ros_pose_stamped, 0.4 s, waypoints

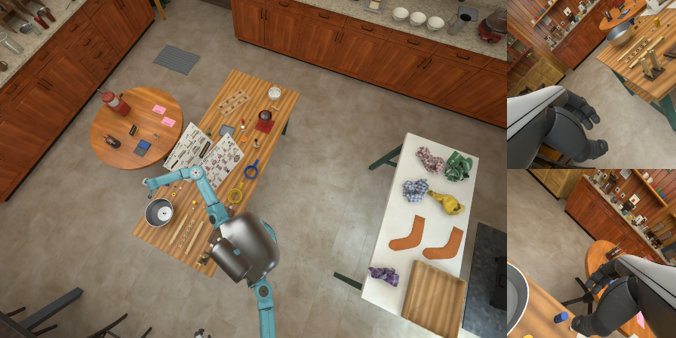R 353 -719 307, 0 0 -100, 50 -87 0, 48, tips 15 15 125, 24 78 125, 6 78 125. L 476 261 336, -1 0 -100, -50 87 0, 28, tips 15 -26 124, 24 -68 125, 6 -68 125. Base. Camera -84 9 1762, -15 -28 -95, -83 56 -3
right_pose: {position: {x: 0.3534, y: -0.7187, z: 0.3068}, orientation: {x: 0.966, y: 0.257, z: -0.001, w: 0.001}}
right_gripper: {position: 0.0478}
right_thumb: {thumb_x: 0.0146, thumb_y: 0.0153, thumb_z: 0.1245}
right_index: {index_x: 0.0238, index_y: 0.0781, index_z: 0.1253}
right_middle: {middle_x: 0.0063, middle_y: 0.0780, middle_z: 0.1254}
left_pose: {position: {x: 0.4756, y: 0.2611, z: 0.3361}, orientation: {x: 0.259, y: -0.966, z: 0.000, w: 0.003}}
left_gripper: {position: 0.0275}
left_thumb: {thumb_x: 0.0153, thumb_y: -0.0256, thumb_z: 0.1244}
left_index: {index_x: 0.0242, index_y: -0.0678, index_z: 0.1250}
left_middle: {middle_x: 0.0065, middle_y: -0.0684, middle_z: 0.1251}
base: {forward: 0.0000, left: 0.0000, turn_left: 0.000}

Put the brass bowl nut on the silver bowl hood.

right_pose: {position: {x: 0.3523, y: -0.7179, z: 0.3078}, orientation: {x: 0.966, y: 0.257, z: -0.001, w: 0.001}}
right_thumb: {thumb_x: 0.0147, thumb_y: 0.0150, thumb_z: 0.1245}
right_middle: {middle_x: 0.0063, middle_y: 0.0787, middle_z: 0.1253}
left_pose: {position: {x: 0.4744, y: 0.2618, z: 0.3366}, orientation: {x: 0.259, y: -0.966, z: 0.000, w: 0.002}}
base: {forward: -0.0333, left: 0.0215, turn_left: 0.008}
